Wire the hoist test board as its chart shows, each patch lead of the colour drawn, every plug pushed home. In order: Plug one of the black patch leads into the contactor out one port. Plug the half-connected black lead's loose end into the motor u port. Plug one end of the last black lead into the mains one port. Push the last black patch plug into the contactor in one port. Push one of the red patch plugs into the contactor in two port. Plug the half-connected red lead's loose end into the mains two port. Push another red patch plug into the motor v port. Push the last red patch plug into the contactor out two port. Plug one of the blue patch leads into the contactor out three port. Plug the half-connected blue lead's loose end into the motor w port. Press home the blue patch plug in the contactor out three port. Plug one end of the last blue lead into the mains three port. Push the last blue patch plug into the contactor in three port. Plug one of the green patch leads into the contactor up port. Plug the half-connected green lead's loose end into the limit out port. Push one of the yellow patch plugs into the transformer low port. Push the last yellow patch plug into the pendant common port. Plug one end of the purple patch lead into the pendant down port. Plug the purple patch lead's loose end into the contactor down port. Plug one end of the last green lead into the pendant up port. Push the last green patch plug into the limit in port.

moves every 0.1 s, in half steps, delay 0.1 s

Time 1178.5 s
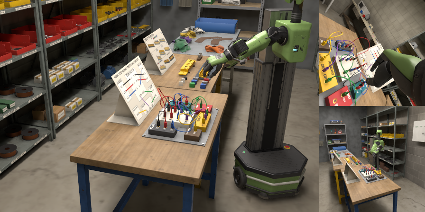C524 R565661724467591526408475470012t515528624i515567625m506543574r490540566e606655786

R497498503 B500500449
B499500439
R499498502 B499500431
B499500426
R499500502 B500500423
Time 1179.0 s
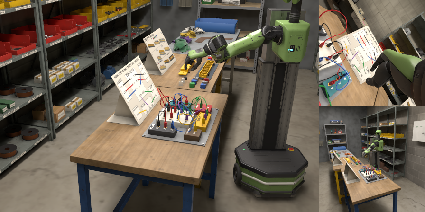C524 R540661761474591533404475492012t515528624i515567625m506543574r490540566e593655812

R500500500 B500500422
B499500423
B499500428
B499500434
B499500443
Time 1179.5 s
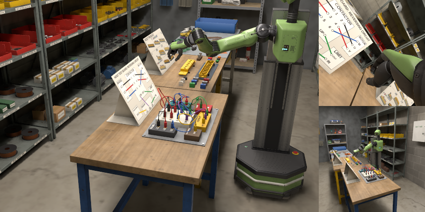C524 R521661811483591538405475518012t515528624i515567625m506543574r490540566e587655845

B499500454
R502500498 B499500465
B499499478
R502500496
hold
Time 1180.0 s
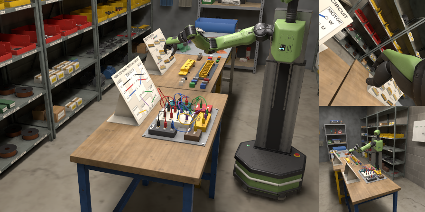C524 R518661833488591540407475528012t515528624i515567625m506543574r490540566e587655860

R502500496
hold
hold
B500500500
E510498
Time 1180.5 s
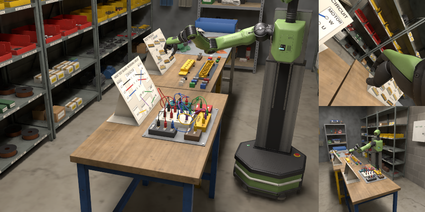C524 R518661832488591540407475528012t515528624i515567625m506543574r490540566e587655860

E536495
E569491
E597488
E608487
E599488
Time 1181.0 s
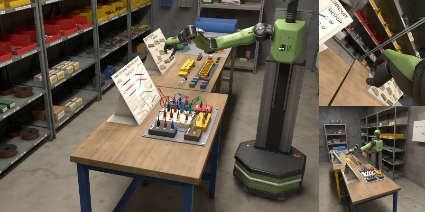C524 R518661832488591540407475528012t515528624i515567625m506543574r490540566e587655860

E570491
hold
hold
hold
hold
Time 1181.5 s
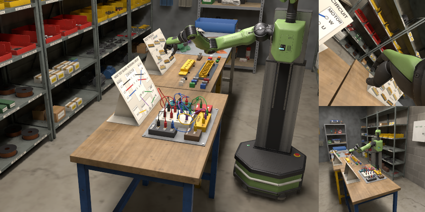C524 R518661832488591540407475528012t515528624i515567625m506543574r490540566e587655860

hold
hold
R506508489498500503500
R510518478492500507500
R515526466488502508500
R520532459486502512500
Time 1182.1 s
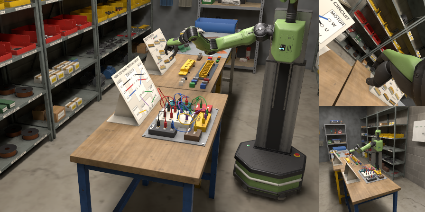C524 R520664828484592536408473530012t515528624i515567625m506543574r490540566e587658859

R524538458484500513500
R528544456483500515500
R531546458482498516500
R534548461482498516500
R539550464480496515500
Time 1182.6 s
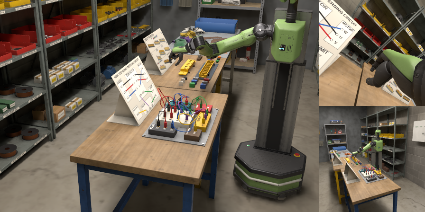C524 R526675817471593521413465534012t515528624i515567625m506543574r490540566e591666862

R541552468480496512500
R542550472480494512500
R542544477478494511500
R543538481477494513500
R542532485476494511500
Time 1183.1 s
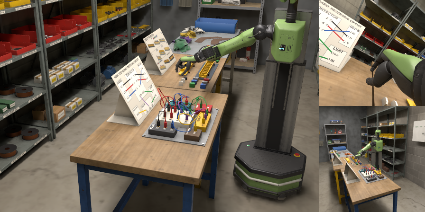C524 R537688809459591502415461537012t515528624i515567625m506543574r490540566e595671870

R540526488476494511500
R540520488475494508500
R542516490474494507500
R543512491474494507500
R545508492472492506500
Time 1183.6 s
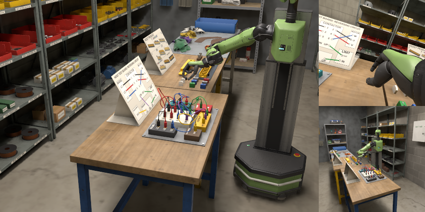C524 R547692806452585479417463541012t515528624i515567625m506543574r490540566e596668880

R546508491472492503500
R546512488473490499500
R544518487475490496500
R542524485478490493500
R540532486479488488500
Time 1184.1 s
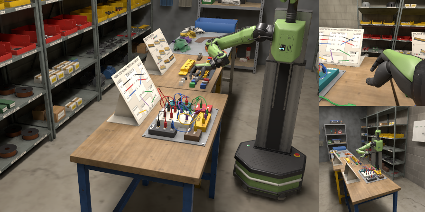C524 R559696803455578455413474541012t515528624i515567625m506543574r490540566e596661887

R534538486483488486500
R526542487486488486500
R517544488488490486500
R512542489492492488500
R506532492495494491500
